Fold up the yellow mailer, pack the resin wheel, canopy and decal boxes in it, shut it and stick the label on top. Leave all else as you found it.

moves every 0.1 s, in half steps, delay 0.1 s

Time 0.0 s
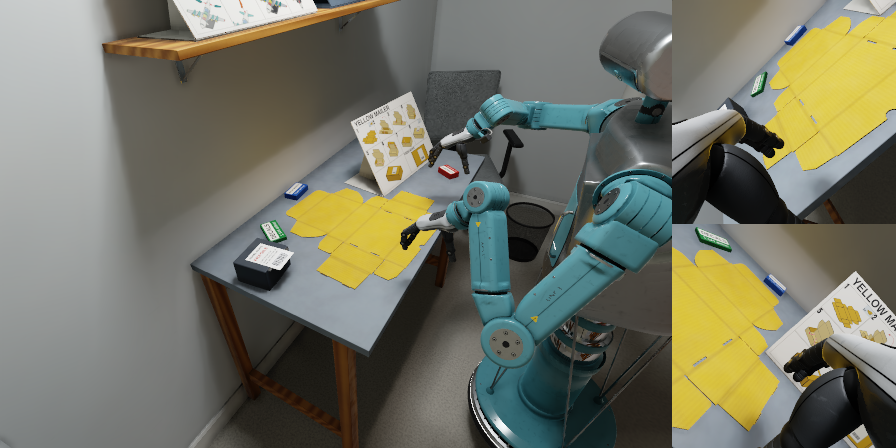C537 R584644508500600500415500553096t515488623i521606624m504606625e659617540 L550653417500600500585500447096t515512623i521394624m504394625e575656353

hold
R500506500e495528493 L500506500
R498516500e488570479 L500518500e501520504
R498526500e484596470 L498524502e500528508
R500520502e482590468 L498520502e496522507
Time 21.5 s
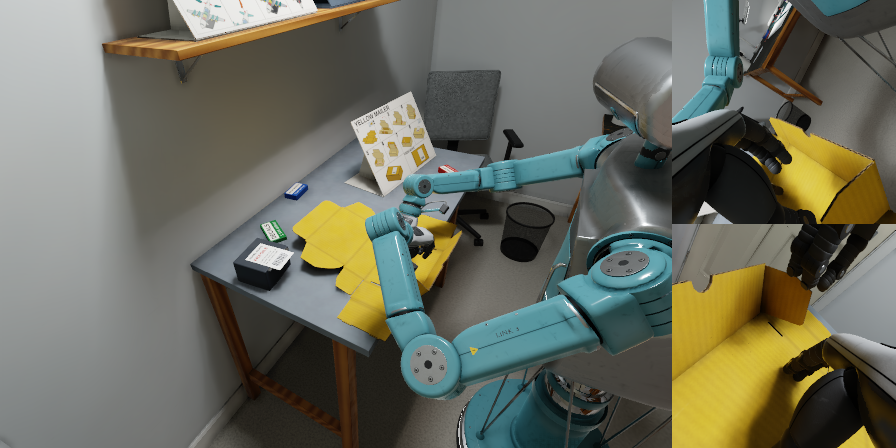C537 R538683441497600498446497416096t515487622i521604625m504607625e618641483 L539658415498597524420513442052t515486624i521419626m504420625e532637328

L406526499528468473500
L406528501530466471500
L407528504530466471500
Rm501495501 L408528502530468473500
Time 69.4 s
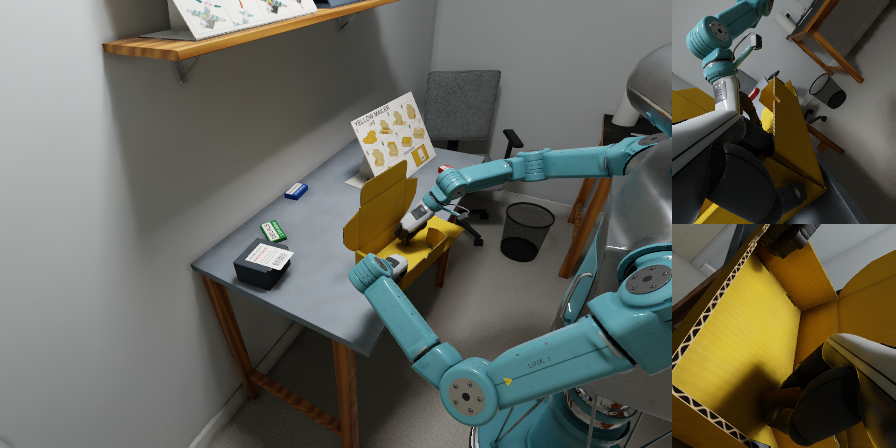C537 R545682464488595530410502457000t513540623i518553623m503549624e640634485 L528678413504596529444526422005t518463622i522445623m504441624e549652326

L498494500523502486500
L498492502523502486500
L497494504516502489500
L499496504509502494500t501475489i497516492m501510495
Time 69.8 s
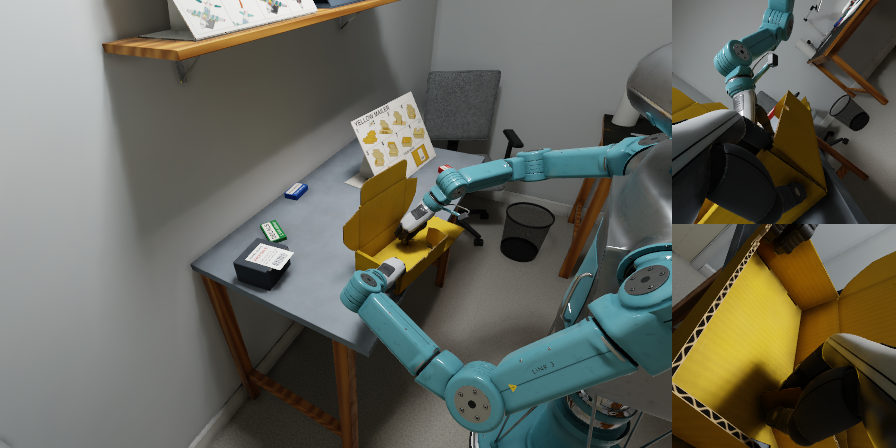C537 R545681463487595530410502456000t513540623i518553623m503549624e640634485 L528677413514589543445543428006t519462622i523444623m504440624e551654325

hold
hold
R500498492 L503494507493498507500
R500490490t500521491i502484492m501494497 L504494509481496514500
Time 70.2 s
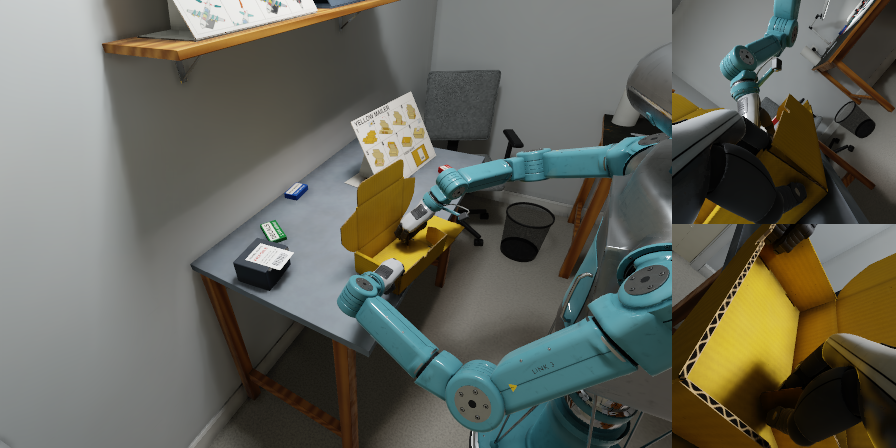C537 R545681463487595530410502456000t513540623i518553623m503550624e639633485 L527677412516588545445546430006t519462622i521443623m505440624e551654325

R498490491t500507498i501495498m501498499 L504494509476494518500
R498492491t500499500i501501500m500501500 L504496509476494518500
Ri501501500 L504498509474494517500
R499494494t500502499 L505498507474496517500
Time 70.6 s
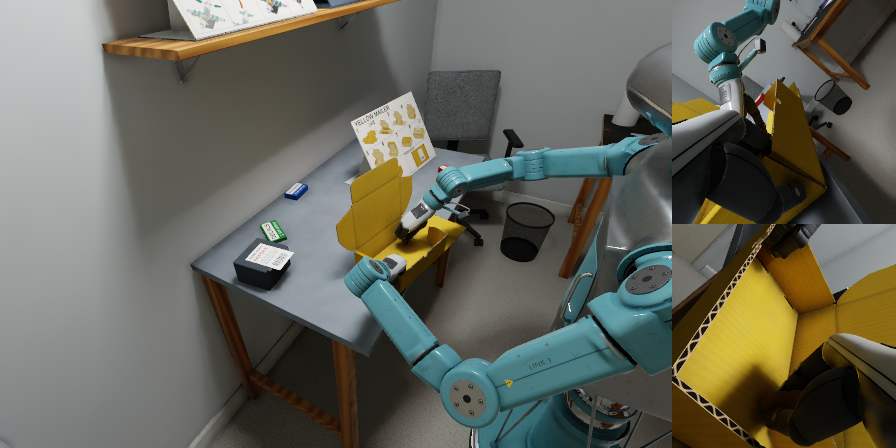C537 R545680463488595529410502456000t513537624i518554623m504550624e639633485 L527677413504596529443526422005t518462622i521444623m505440624e549651326

R500492498t501502499 L503498505484496511500
R502486498t501499499i500502500m500503499 L500500502495498503500t501473488i499518492m500512495
R504480499t501492500i500510501m500511500 L500500500
R506474499t501495500i501507501m500512500
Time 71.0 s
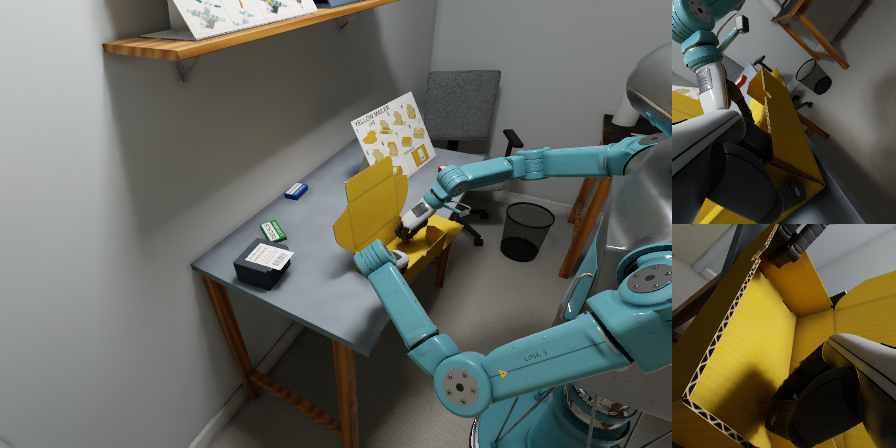C537 R545678462487595529410502456002t513537623i518555623m503552624e639632486 L528676413495598517444511418005t518462623i522445623m505442623e547649328

R510470500t501492501i502511502m500512501 Lt500478490i497513494m499508496
R512466500t501496501i502507501m501506501 Lt499481493i497511496m499507497
R513460498t501493501i502509501m501507501
R513454496t501497500i501504500m501503500 Lt500477490i498514494m501508496
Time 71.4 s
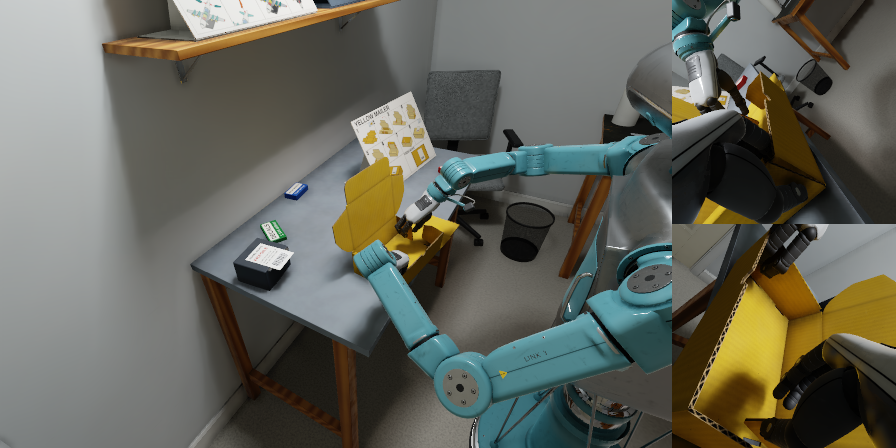C537 R547672462487595529410501456024t514528624i520568625m503566625e640630488 L528676413495598517444512418005t519463623i522445623m504442624e547649328

R515452497t500494500i501506500m500506500
R507456493498500502500t500504500i501497500m500497500 Lt500476490i498516493m501509496
R472464466483496513500 Lt499479492i499514494m500508497
R434476434466494526500t500505500
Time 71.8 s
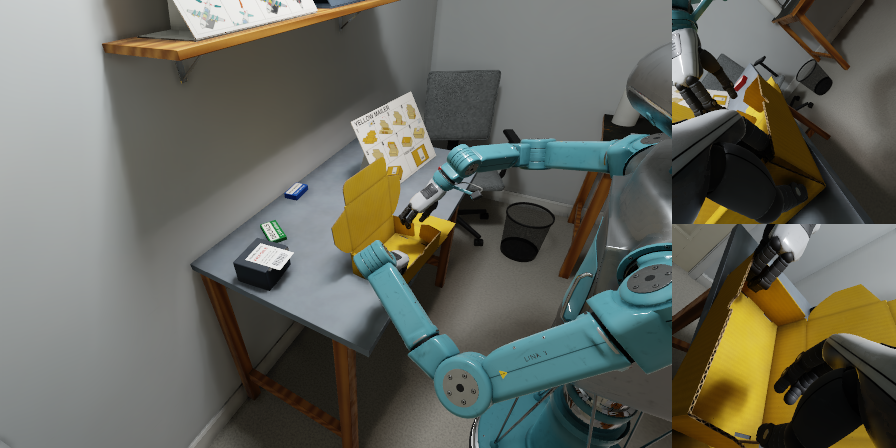C537 R550662461487595528410501456033t515524624i521573625m504570625e641626490 L528676413495598517444512418004t519463623i521445624m505443624e547649328

R417488416459494531500t500504500i500496500m500495500e464536464
R415494414458494534500t500503500i500496500m500495500e464542458
R418502412458494536500t500503500i500496500m500495500
R422514413458494534500t500503500i500495500m500495500
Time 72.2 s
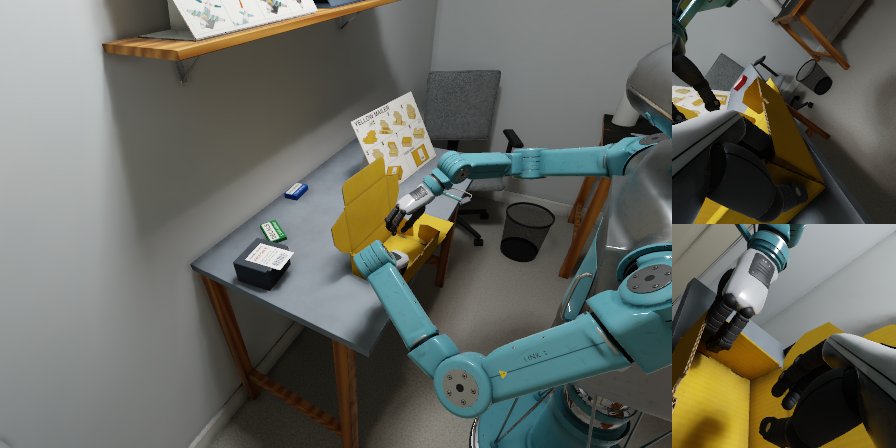C537 R531658441463593497417466456019t515531624i521566625m504563625e632636480 L528677413495598517444512418005t518463624i522445624m504443624e547649328

R434522423463494529500t500503500i500496500m500495500
R451524441473496523500t500504500i500495500m500495500
R474518468485498515500t500504500i500495500m500495500
Rt500504500i500495500m500495500
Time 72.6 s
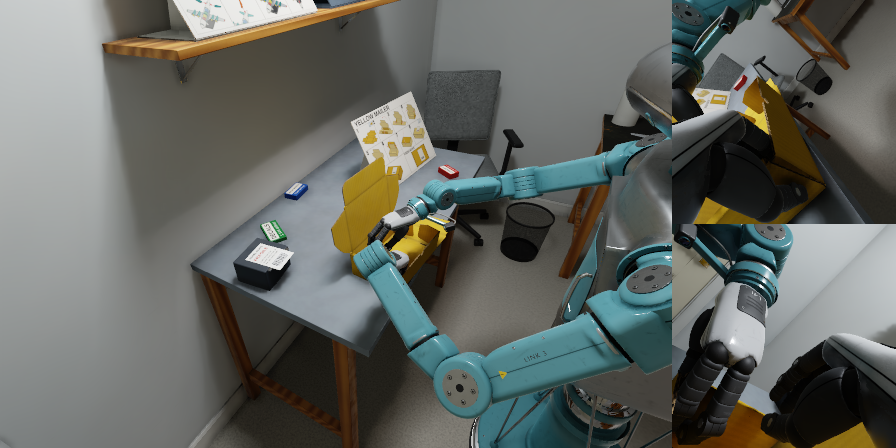C537 R518661426448582476426443464010t515534624i521561625m504557625e628642471 L528676413495598517444512418005t518463624i522445624m504443624e547649328

Rt500504500i500495500m500495500
Rt500504500i500495500
Rt500504500i500495500
Rt500504500i500495500
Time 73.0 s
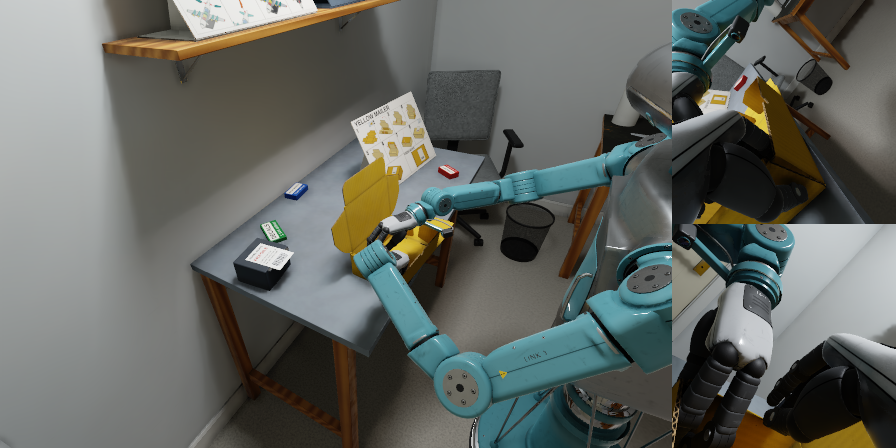C537 R517662425446580474428440465000t515539624i521555626m504551626e628643470 L528676413495598517444512418005t518463624i522445624m504443624e547649328

Rt500507498i499494498m500497499 L500498500
R502500498t502520492i498486494m500493497
Rt503522490i498485493m501493496
Rt502515494i499490496m501496498
